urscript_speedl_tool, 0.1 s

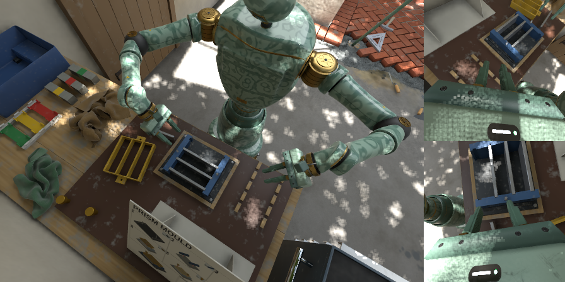R -134 686 339, 54 79 -29, -46 -1 -89, 54. L 203 622 164, -73 68 -6, -8 1 100, 24. Base. Camera 815, 3 91 42, 100 -3 0

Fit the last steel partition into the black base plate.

speedl(in_tool([-0.197, -0.023, -0.094, 0.04, 0.01, -0.10]), a=5) # right
rq_move(131) # right
speedl(in_tool([0.000, 0.000, 0.000, 0.00, 0.00, 0.00]), a=5) # left
rq_move(200) # left
set_base([0.000, 0.000, 0.00])
